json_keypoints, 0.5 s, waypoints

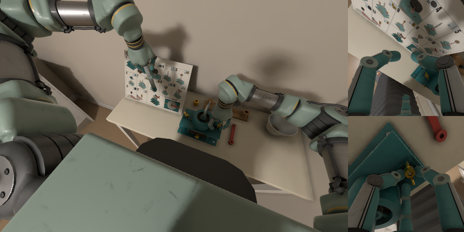R 434 -78 97, -11 -11 -99, -93 -33 14, 22, tips 0 -9 147, 18 13 150, -22 12 147. L 470 304 300, 32 6 -95, 90 -35 28, 78, tips 0 19 146, 17 -10 147, -90 -52 134. Base. Camera 90 27 641, 49 20 -85, 37 -93 0
{"right": {"points": [447.7, -64.6, 215.4, 453.8, -70.8, 93.9, 414.7, -84.5, 99.9], "thumb": [0.0, -9.4, 146.5], "index": [18.0, 13.1, 149.9], "middle": [-21.7, 12.5, 146.6]}, "left": {"points": [432.5, 297.1, 413.3, 514.5, 287.3, 313.2, 426.3, 321.2, 286.0], "thumb": [0.0, 18.7, 146.2], "index": [16.6, -9.7, 146.8], "middle": [-89.6, -51.8, 134.4]}, "base": [0.0, 0.0, 0.000]}

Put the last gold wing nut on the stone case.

{"right": {"points": [448.2, -64.8, 232.7, 461.4, -68.4, 110.1, 408.2, -87.2, 118.2], "thumb": [0.0, -21.6, 146.3], "index": [23.2, 15.9, 149.0], "middle": [-28.8, 16.8, 146.6]}, "left": {"points": [432.7, 296.9, 413.2, 514.8, 287.1, 313.2, 426.4, 321.1, 285.9], "thumb": [0.0, 18.5, 145.8], "index": [16.9, -9.6, 146.8], "middle": [-89.9, -52.2, 134.1]}, "base": [0.2, 0.0, 0.000]}
